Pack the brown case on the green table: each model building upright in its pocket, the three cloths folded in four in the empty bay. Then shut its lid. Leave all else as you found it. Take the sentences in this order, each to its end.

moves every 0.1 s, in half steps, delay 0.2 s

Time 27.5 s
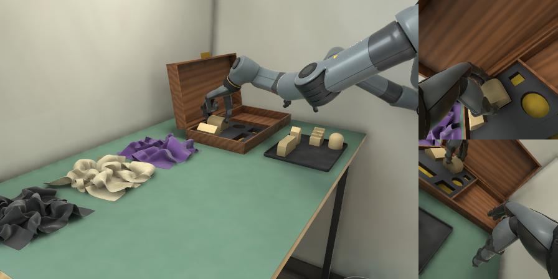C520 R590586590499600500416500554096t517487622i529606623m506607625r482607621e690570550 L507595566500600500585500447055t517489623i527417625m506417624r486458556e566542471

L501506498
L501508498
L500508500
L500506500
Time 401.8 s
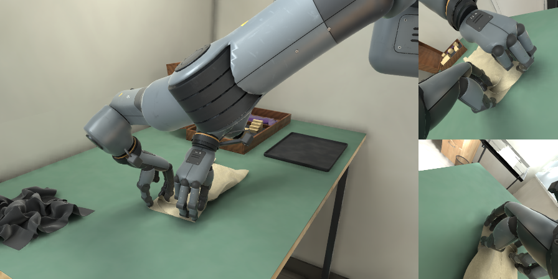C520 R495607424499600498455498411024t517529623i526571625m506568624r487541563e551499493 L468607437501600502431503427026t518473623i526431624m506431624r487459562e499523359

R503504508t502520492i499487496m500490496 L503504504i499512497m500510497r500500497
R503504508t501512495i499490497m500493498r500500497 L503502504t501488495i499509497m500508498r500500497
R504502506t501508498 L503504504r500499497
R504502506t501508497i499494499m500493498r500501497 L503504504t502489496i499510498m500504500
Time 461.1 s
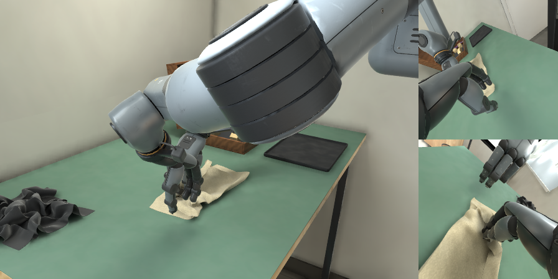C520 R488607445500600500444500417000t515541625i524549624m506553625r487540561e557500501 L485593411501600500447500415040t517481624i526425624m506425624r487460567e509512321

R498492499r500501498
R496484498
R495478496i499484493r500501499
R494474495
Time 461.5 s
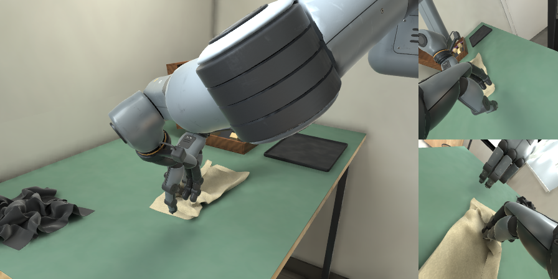C520 R488606445500600500443500417000t515541625i524549624m506552625r487541558e556499501 L485593411501600500447500415040t517481624i526425624m506425624r487460567e509512321

R494476495r500501499
R494478495
R497488496
hold
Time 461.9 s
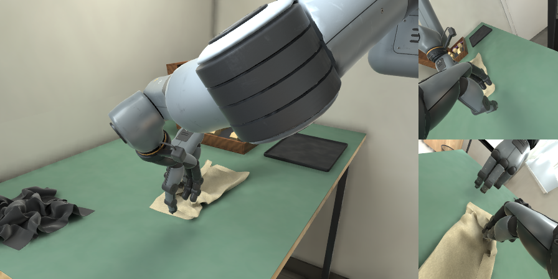C520 R487601444500600500443500418000t515541625i524548624m506552625r487542557e555495501 L485593411501600500447500415040t517481624i526425624m506425624r487460567e509512321

hold
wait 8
R500498500
hold
hold
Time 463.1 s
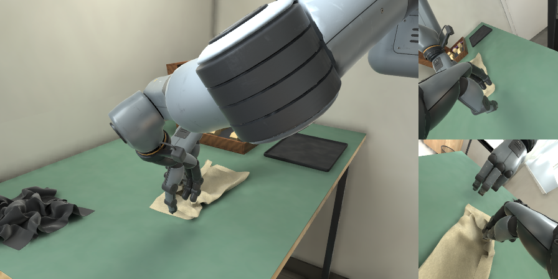C520 R486599444500600500444500417000t515541625i524548624m506552625r486543556e555494501 L485593411501600500447500415040t517481624i526425624m506425624r487460567e509512321

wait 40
R496500498
R492498494
R485496489
R480496486
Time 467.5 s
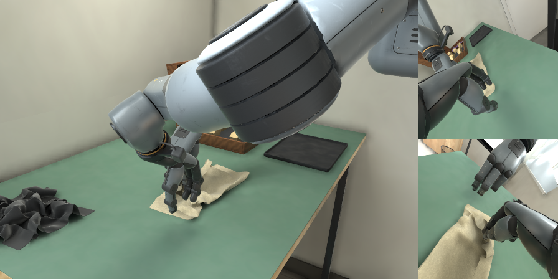C520 R486599444500600500444500417000t515541625i524548624m506552625r486543556e555494501 L485593411501600500447500415040t517481624i526425624m506425624r487460567e509512321

R478496485
R478498485
R478500485
R477502487
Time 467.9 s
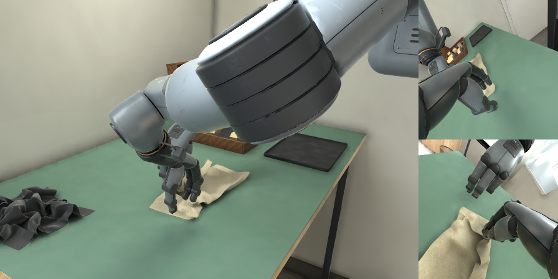C520 R482599441501600500444500417000t515541625i524548624m506552625r486543556e552494497 L485593411501600500447500415040t517481624i526425624m506425624r487460567e509512321

R477504487
R478508485
R478510485
R477512487
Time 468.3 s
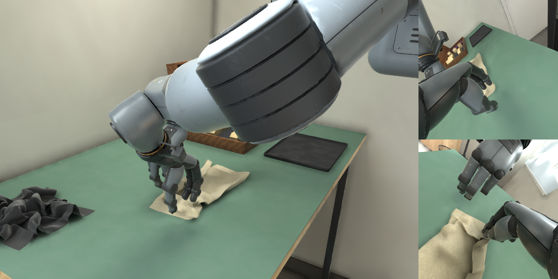C520 R477599438501600500444500417000t515541625i524548624m506552625r486543556e550496492 L485593411500600500447500415040t517481624i526425624m506425624r487460567e509512321

R478512490
R481512489
R485508491
R490504493
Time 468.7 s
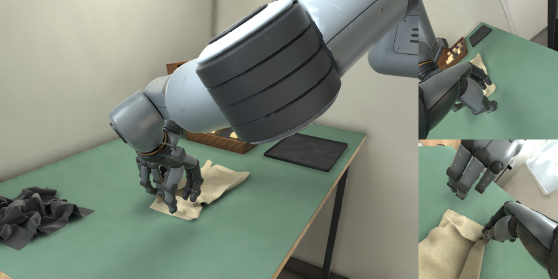C520 R472602435501600500444501417000t515541625i524548624m506552625r486543556e548501485 L485593411500600500447500415040t517481624i526425624m506425624r487460567e509512321

hold
hold
R500500500
hold
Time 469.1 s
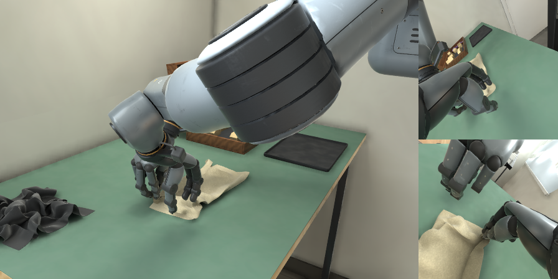C520 R470603434501600500443500418000t515541625i524548624m506552625r486543556e548504481 L485593411501600500447500415040t517481624i526425624m506425624r487460567e509512321

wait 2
R500502500t506533485i499485493m500486492
Rt504523491i499493497m500492495r500499502
R498502499t502501497i501508500m500506498r500499505
R498502499t502489499i502518500m500514499r500500507
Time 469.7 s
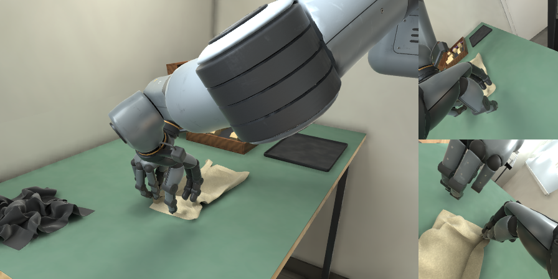C520 R470603434501600500443500418000t515541625i524548624m506552625r486542556e548504481 L485593411501600500447500415040t517481624i526425624m506425624r487460567e509512321

R499502497t502482499i502517501m500515500r500500507
R499502497t501482500i501515500r500499505
R498502499t500491500i501506500m500504501r500498504
R498502499t500498500i500502499r500499502
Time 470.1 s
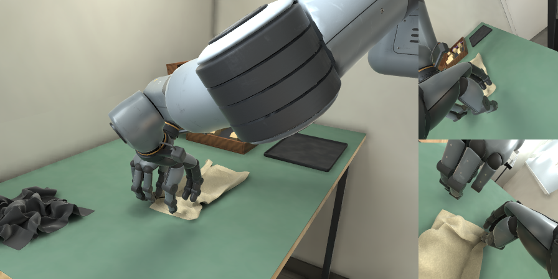C520 R470604433501600500443500418020t517530623i525565625m506567624r487542564e548505480 L485593411501600500447500415040t517481624i526425624m506425624r487460567e509512321

Ri500499500
Rt500501500
hold
hold
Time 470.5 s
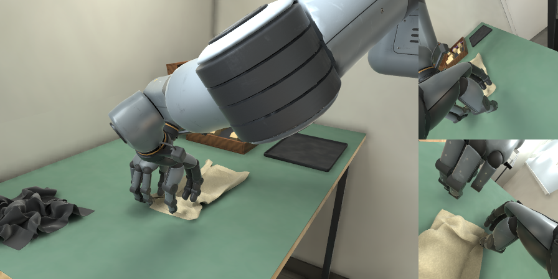C520 R470604433501600500443500418027t517525623i525568625m506568625r487540567e548505479 L485593411501600500447500415040t517481624i526425624m506425624r487460567e509512321

hold
R500490500t500494500i501506500m500506500 L498496499500498500500
R500480500t500493500i501507500m500507500 L496494498500494500500
R501470503 L496492498500492500500
R505466504 L496490498500490500500
R507466512500504500500 L494490499500486500500
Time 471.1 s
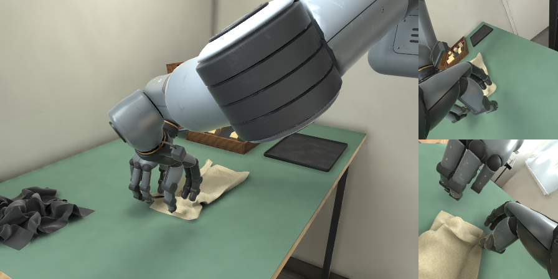C520 R469602433501600500443500418035t517521623i526572625m506573625r487540567e548503481 L484592411500600500448500414040t517481624i526425624m506425624r487460567e509512321

R514472522500512500500 L493492501500482500500
R524478533500520500500 L493494506500480500500
R531484541500524500500 L492496507499480502500
R534488545499526502500 L491496509499478502500
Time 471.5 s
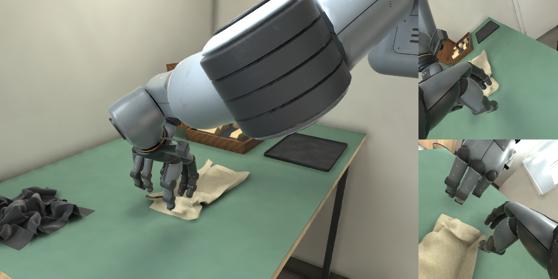C520 R471595436500600500440501420040t517518623i526575625m506575625r487540567e547495488 L483591411501600500457501410040t517481624i526425624m506425624r487460567e510510319

R535488547500528500500 L491498509500476500500
R535488547498528499500 L491498509500476500500
R533488547498526499500 L492496507500478500500
R534490545500526500500 L492496507500478500500
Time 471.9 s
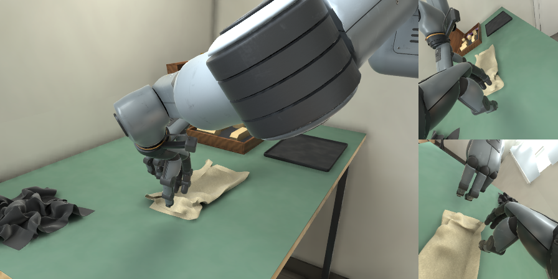C520 R478592445500600500425500433040t517518623i526575625m506575625r487540567e552487500 L481590413500600500473500404040t517481624i526425624m506425624r487460567e511510318

R535488547500528500500 L490496506500476500500
R535488547500528500500 L489498508502476501500
R534490545500526500500 L491498509501478503500
R531496541501526498500 L492498512499478502500
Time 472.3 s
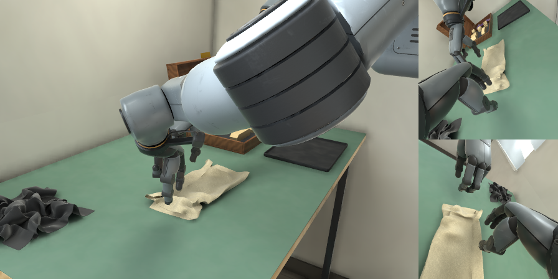C520 R485589456500600500413499450040t517518623i526575625m506575625r487540567e559481509 L479589415501600500490500400040t517481624i526425624m506425624r487460567e513511317

R529500538501528498500 L491498515500478500500
R525500536500528500500 L489500519500478500500
R527502537500526500500e520494518 L488502521500476500500
R527502537500526500500e517492515 L490502522500476500500
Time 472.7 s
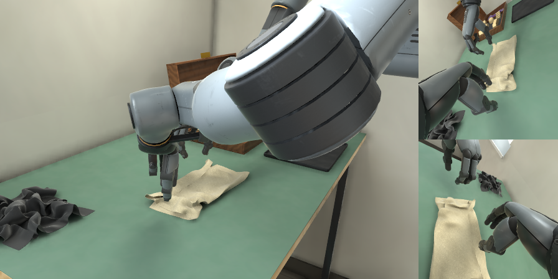C520 R492588465500600500405500469040t517518623i526575625m506575625r487540567e565478516 L477589417500600500507500400040t517481624i526425624m506425624r487460567e515514317

R525502536500528500500 L490502522500476500500
R525502536500528500500 L489500524499478502500
R525502536500528500500 L490502522499478502500
R525502536500528500500 L489500524500476500500
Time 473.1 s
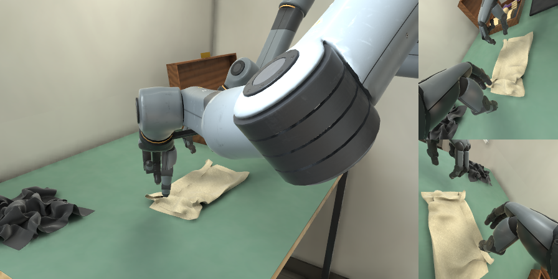C520 R497588473500600499401500490040t517518623i526575625m506575625r487540567e570477520 L475589422501600501525500403040t517481624i526425624m506425624r487460567e518521320

R527504537501526498500e531514519 L489502524500476500500
R527502537501526498500 L490502522499478502500
R526502534500526500500 L490502522499478502500
R521500530502524501500 L491500520502480501500
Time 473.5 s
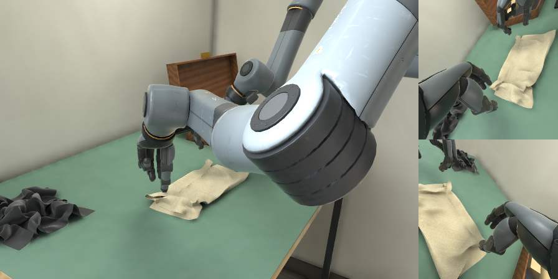C520 R503589481500600499401500510040t517518623i526575625m506575625r487540567e576478524 L472589427501600500542500409040t517481624i526425624m506425624r487460567e520528325

R519502529502522501500 L492500516502482501500
R517502521500518500500 L494502513500486500500
R513502519500514500500 L495502511500488500500
R510500516500510500500 L495500511499492502500
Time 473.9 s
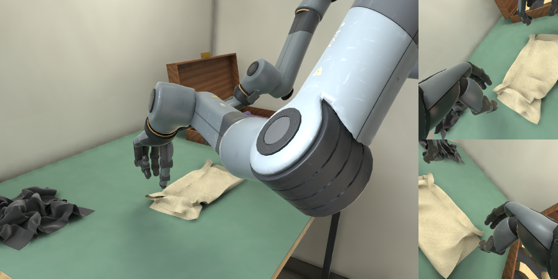C520 R508589488500600500404500529040t517518623i526575625m506575625r487540567e582480526 L470590431500600501555501416040t517481624i526425624m506425624r487460567e523534330

R508500511500508500500e502496501 L497500507499494502500
hold
L500500500
hold
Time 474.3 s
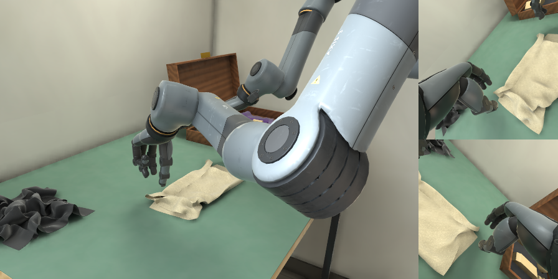C520 R510589492499600500407500537040t517518623i526575625m506575625r487540567e584480527 L469590433500600500561500421040t517481624i526425624m506425624r487460567e524536333

hold
R500500500t500505500i500495500m500494500 L499500502500498500500t500499500
R500502500500502500500 L499500502500496500500t500493499i500503500m500503500r500500499
R498502499t500505500i500495500 L499500502500496500500t500498500i500502500m500502500r500500501
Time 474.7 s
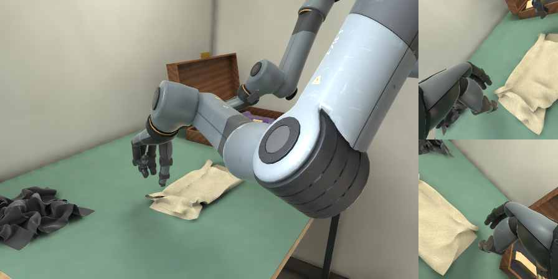C520 R510589492500600500407500537040t517518623i526575625m506575625r487540567e584480527 L469590433500600500561500421040t517481624i526425624m506425624r487460567e524536334

R498500499500504500500t500503500i500499500m500498499 L500502500500494500500t500495500i500502500m500502500r500500499
R498502499500504500500t500509498i500496499m500496498r500500498 L497502501500492500500t501488498i500506499m500506499r500500498
R498502499500504500500t500499500i500499500m500499500r500500499 L497502501499492497500t500499500i500501500m500501500r500499500
R496502500500506500500t500504500i500497500m500497500r500500499 L497502501499492497500t500504500r500500501
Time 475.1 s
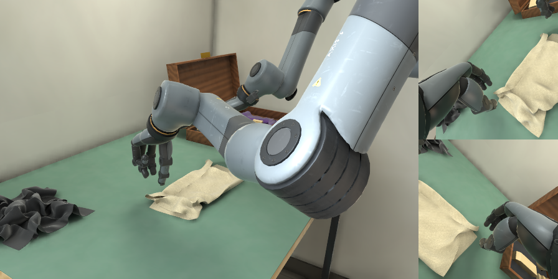C520 R510589492499600500408500539030t517524623i526570625m506569625r487540567e583480527 L469590434500600500564500423034t517478623i526427624m506427624r487460567e525537334

R496502500500506500500t500497501i500501500m500502501r500500501 L496502503500490500500
R496504500501506498500i500501500 L496502503500488500500
R496504500500506500500 L496502503500486500500
R496502500500506500500 L496502503498486499500
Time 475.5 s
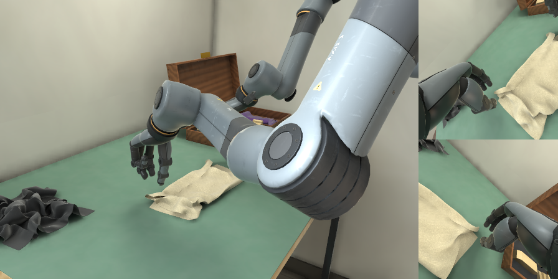C520 R509590492500600500410500543024t517527623i525567624m506567624r487540566e582481527 L468591434501600500569500427032t517477623i526428624m506429624r487460566e526539336

R496502500500508500500 L496502503498486499500
R493502501500508500500 L496502503500484500500
R494504499500508500500 L496504503500484500500
R496504500502508501500 L496504505500486500500
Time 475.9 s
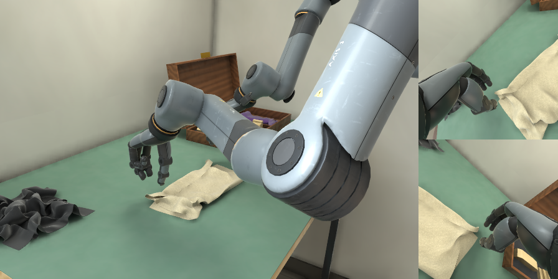C520 R508591492500600500412500547027t517525623i526569624m506569624r487540566e581482526 L467591435502600500576499435034t517478623i526428624m506428624r487460567e527541339

R496504500502508501500 L496504505498486499500
R496504500500508500500 L496504503498484499500
R496504500500508500500 L496502503500484500500
R494504499500508500500e486504491 L496502503500484500500
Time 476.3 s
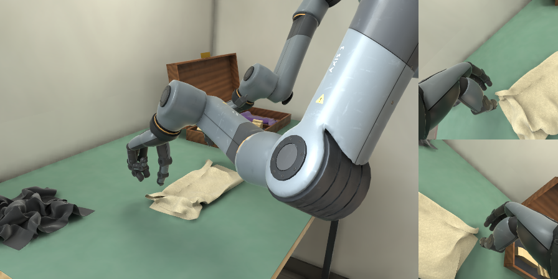C520 R507592492500600500415500553027t517525623i526569624m506569624r487540566e579483525 L467592435502600500583498444034t517478623i526428624m506428624r487460567e529543343

R494504499500508500500e485504491 L496504503498484499500
R494504499500508500500 L496504505499486497500
R496504500500508500500 L494504504501486498500
R496504500500508500500 L495502502500484500500
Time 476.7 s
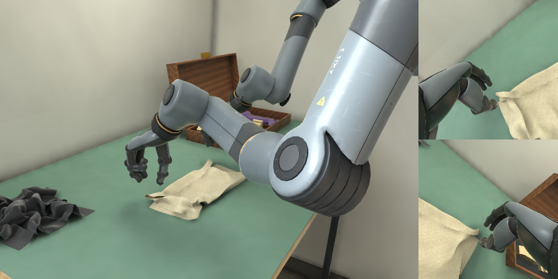C520 R505593492500600500418500558027t517525623i526569624m506569624r487540566e577484524 L466593436503600500589497455034t517478623i526428624m506428624r487460567e531544346

R496504500500508500500 L496502503500484500500
R496502500500508500500 L496502503498486499500
R496502500500508500500 L496504503498486499500
R494504499500508500500 L496504503500484500500
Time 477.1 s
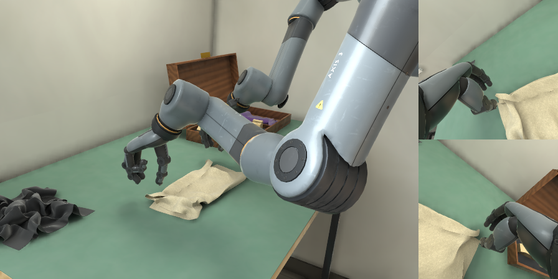C520 R504594492500600500422500563027t517525623i526569624m506569625r487540566e576486523 L465594437504600500594496465034t517478623i526428624m506428624r487460567e532546350

R494504499502508501500 L496504505500484500500
R494504499502508501500 L496502505498486499500
R496504500500508500500 L496502503498486499500
R496504500500508500500 L495504502500484500500
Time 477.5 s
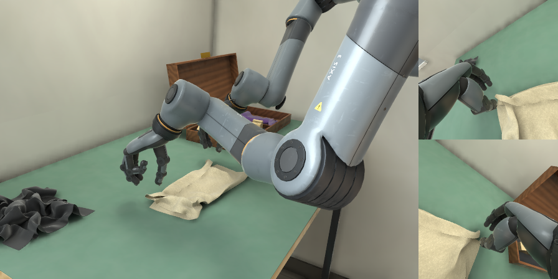C520 R503594492500600500426500567027t517525623i526569624m506569625r487540566e574487521 L464595437504600500597496476034t517478623i526428624m506428624r487460567e533547354

R496504500500508500500 L496504503500484500500
R494504499500508500500 L496502503499486497500
R494504499500508500500 L496502503499486497500
R496504500500508500500 L496504505500484500500
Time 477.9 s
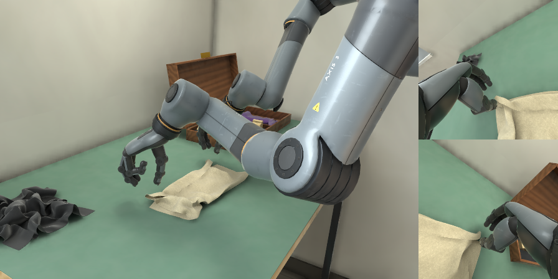C520 R502595492500600500430500572027t517525623i526569624m506569625r487540566e573489520 L463595438505600500599495488034t517478623i526428624m506428624r487460567e533548358

R496504500500508500500 L494504504500484500500
R496506500500508500500e490502493 L496502503498484499500
R496508500500508500500 L496502503498486499500
R497510501500506500500 L496504503500486500500
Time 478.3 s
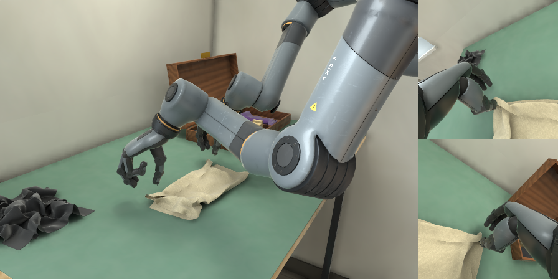C520 R501596492500600500435500576027t517525623i526569624m506569625r487540566e572491519 L462596439506600501600494499034t517478623i526428624m506428624r487460567e533548362

R498514499500504500500 L496504503500484500500
R498516499 L496506503498486499500
R500516500 L496510503498488499500e492496512
R499516502 L499516502500492500500
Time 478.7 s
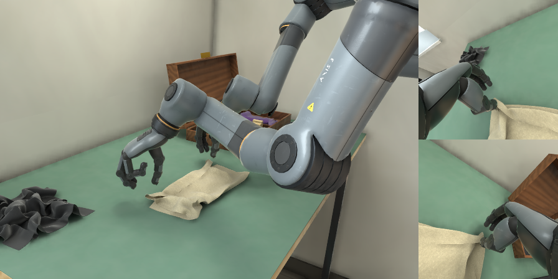C520 R500599492500600500439500579027t517525623i526569624m506569625r487540566e570492517 L461597439506600501599494511034t517478623i526428624m506428624r487460567e534549366

R500516500 L498520499500496500500
R501514498 L500522500
R500512500 L500520500
R502512501 L500520500
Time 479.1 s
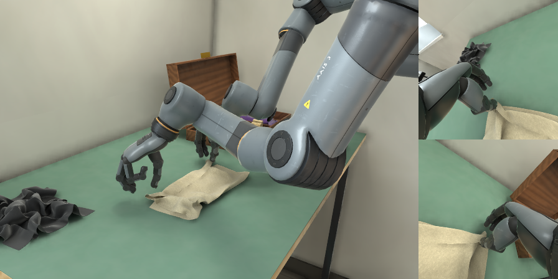C520 R500602492500600500439501579027t517525623i526569624m506569625r487540566e570495516 L461600440507600501598493517034t517478623i526428624m506428624r487460567e533548368

R502510501 L500518500
R500508500 L500514500
L500510500
R500502500
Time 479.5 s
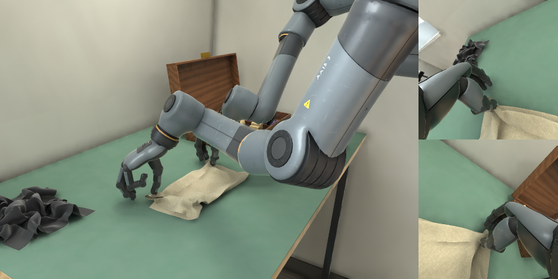C520 R500605492500600500439501579027t517525623i526569624m506569625r487540566e570497516 L461605440507600501598493517034t517478623i526428624m506428624r487460567e533548369

hold
hold
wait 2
Rt500505500i500496500m500495500 L503500499t500496500i500504500m500504500
R501500498 L504500500501500498500
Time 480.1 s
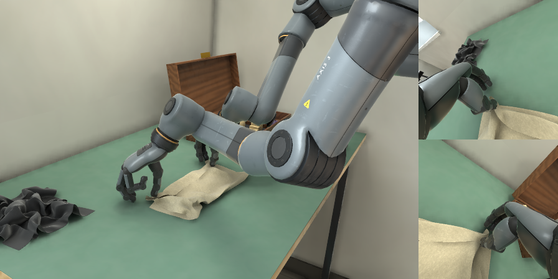C520 R500606492500600500439500579027t517525623i526569624m506569625r487540566e570498515 L460606440507600501598493517034t517478623i526428624m506428624r487460567e533548369

Ri500496500m500495500 L506502501i500504500m500504500
Rt500504500i500496500m500495500 L507502499501500498500t500497500i500504500m500504500
Rt500503500i500496500m500495500 L509500500502500496500i500504500m500504500e496500494
Rt500503500i500496500m500495500 L509500500t500497500i500504500m500504500e493498492
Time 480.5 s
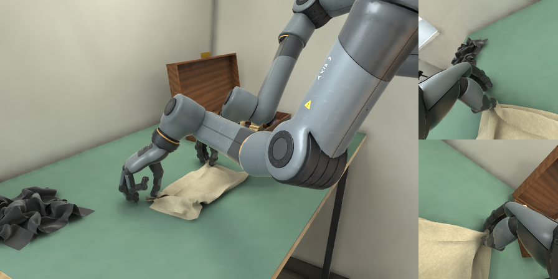C520 R500606492500600500439500579018t517530623i525565624m506564625r487540566e570498515 L462606440508600501598492517026t517474623i525432624m506433624r487460567e533548369

R501500498t500504500i500495500m500495500 L507500499499500497500i500504500m500504500e495498496
Ri500496500m500495500 L507500499499500497500t500497500i500504500m500504500
Rt500504500i500495500m500495500 L508500502500500496500t500497500i500504500m500504500
Rt500504500i500495500m500495500 L508502502t500497500i500504500m500504500
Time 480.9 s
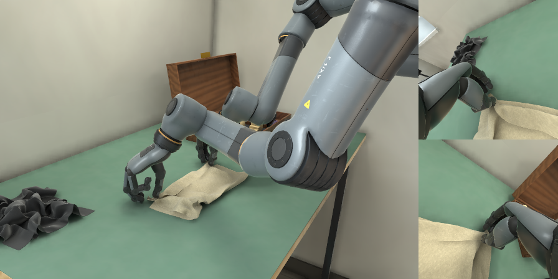C520 R500606491500600500439500579008t517534623i525559625m506558625r487540566e569498515 L463606439510599501598490517018t517472623i525437624m506438624r487460567e533548367

R502502501t500504500i500495500m500495500 L506500501501500498500t499497500i500504500m500505500
Rt500504500i500495500m500494500 L504500500t499497500i500504500m500505500
Rt500505500i499495500m500494500 L503500499t500497500i500505500m500505500
R501500498t500506500i499494499 Lt500497500i500505500m500505500
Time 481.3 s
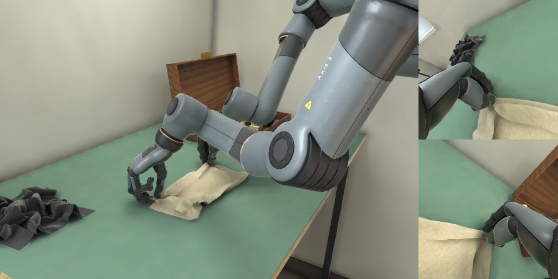C520 R500606491500600500439500579000t517537624i524554625m506552625r487540566e570498515 L465606440512599502598488517009t517468623i525442625m506443624r487460567e533548368

Rt501508497m500495497 Lt500497500i500505500m500505500
Rt502521493i499488496m500489494r500500498 Lt500497500i500505500m500505500
Rt504531487i499483493m500485491r500500497 Lt500496500i500505499m500505500
Rt505533485i498482492m500484490 Li500505499
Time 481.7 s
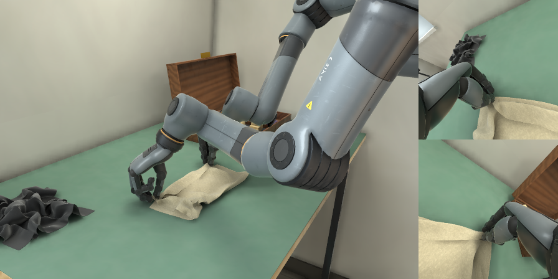C520 R500606491500600500439500579000t516537625i524553626m506550626r487540566e570498515 L465606440512599502598488517000t517464623i524447625m506449625r487460567e534549367

Rr500500497 Lt500496500
Rt505532485r500500497 Lt500495500
Lt500494500
Rr500500497 Lt500493499
